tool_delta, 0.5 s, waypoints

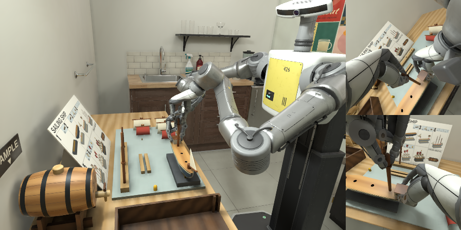R 26 432 901, 7 89 -45, -99 2 -13, 13, tips 15 31 134, 19 72 136, 7 49 68, -11 47 60. L 32 333 858, -4 100 -4, 98 3 -22, 0, tips 17 -40 134, 17 -61 135, 7 -48 68, -11 -46 61. Base. Camera 536, 1 34 94, 100 -2 0

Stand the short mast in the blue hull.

R499500501500500500487t515533487i502467486m500499501r500500500 L501499519500500500501t500489496i502510496m500500500r500501500 B500500500
